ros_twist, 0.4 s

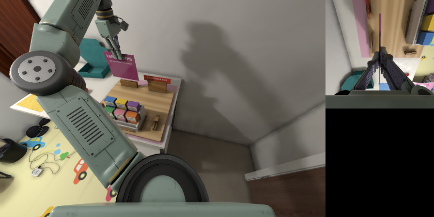R 778 217 248, 3 0 -100, -96 26 -3, 2. Base. Camera 232 0 501, 63 0 -78, 0 -100 0

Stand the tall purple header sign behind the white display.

twist: {linear: {x: -0.222, y: -0.042, z: 0.045}, angular: {x: 0.03, y: 0.02, z: 0.00}}
gripper: {position: 0.000}
cmd_vel: {linear: {x: 0.000, y: 0.000}, angular: {z: 0.000}}
